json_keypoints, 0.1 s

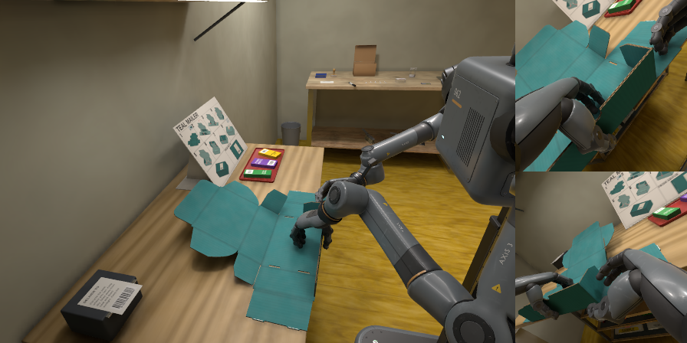R 383 -136 930, 22 93 -30, 97 -22 0, 44, tips 17 16 123, 26 77 125, 6 77 125, -15 77 121. L 426 22 901, -11 -2 -99, -93 37 9, 54, tips 17 -12 123, 27 -87 124, 6 -78 124, -15 -76 121. Base. Camera 417 685 1506, 22 -85 -49, -97 -22 -4
{"right": {"points": [356.9, -247.8, 965.5, 351.4, -128.9, 929.7, 414.1, -143.4, 930.0], "thumb": [17.0, 16.2, 123.4], "index": [26.3, 77.0, 124.6], "middle": [5.6, 77.1, 124.5], "ring": [-15.3, 77.4, 120.8]}, "left": {"points": [438.7, 24.3, 1020.7, 391.3, 35.9, 904.9, 460.0, 8.6, 897.9], "thumb": [17.4, -11.6, 123.3], "index": [27.2, -86.8, 124.1], "middle": [5.6, -78.0, 123.6], "ring": [-15.2, -76.0, 121.0]}, "base": [0.0, 0.0, 0.000]}

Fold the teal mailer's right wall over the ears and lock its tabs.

{"right": {"points": [317.6, -250.3, 965.9, 329.4, -132.1, 927.4, 393.3, -158.6, 927.9], "thumb": [17.0, 13.2, 123.4], "index": [26.2, 80.4, 124.6], "middle": [5.6, 80.4, 124.5], "ring": [-15.3, 80.8, 120.8]}, "left": {"points": [440.3, 25.4, 1002.5, 387.8, 39.5, 889.5, 454.5, 13.5, 878.5], "thumb": [17.0, -13.0, 123.4], "index": [27.2, -82.8, 124.9], "middle": [5.6, -79.6, 124.9], "ring": [-15.6, -75.7, 120.9]}}
